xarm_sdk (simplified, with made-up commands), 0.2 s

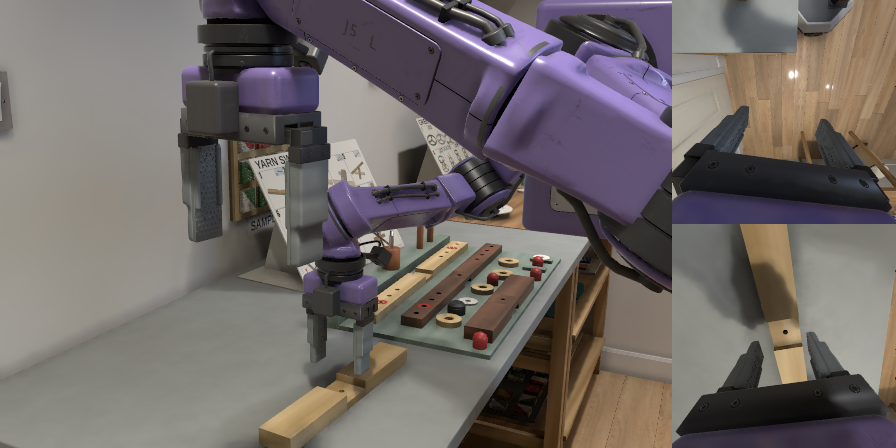R 382 97 64, 0 0 -100, -99 10 0, 62. L 260 500 354, 0 0 -100, -98 21 0, 94. Base. Camera -24 935 490, 43 -87 -24, -90 -44 0
right.set_servo_cartesian([382.4, 96.9, 63.8, -179.9, 0.0, -95.8])
right.set_gripper_position(561)
left.set_servo_cartesian([260.3, 500.4, 353.8, -180.0, 0.2, -102.2])
left.set_gripper_position(850)
base.move(0.0, 0.0, 0.0)

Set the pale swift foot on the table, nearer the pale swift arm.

right.set_servo_cartesian([380.7, 95.8, 43.9, -179.9, 0.0, -95.8])
left.set_servo_cartesian([260.3, 500.5, 353.7, -180.0, 0.2, -102.2])
